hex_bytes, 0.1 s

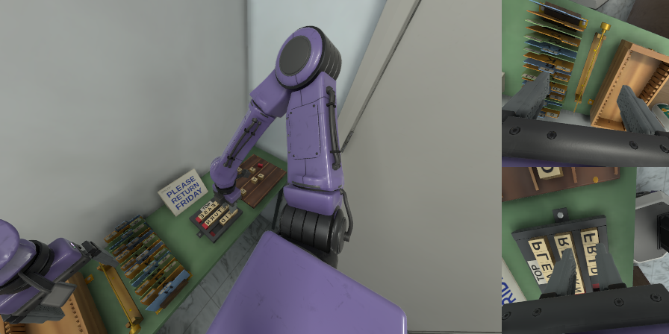R -84 578 345, -1 100 0, 78 0 -63, 30. L -344 420 66, 0 100 0, -53 0 -85, 94. Base. Head -58 46. Camera 632, 0 72 70, 100 0 0

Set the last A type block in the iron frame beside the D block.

9347E5801800800800AEB800800800800800800000800800800800800
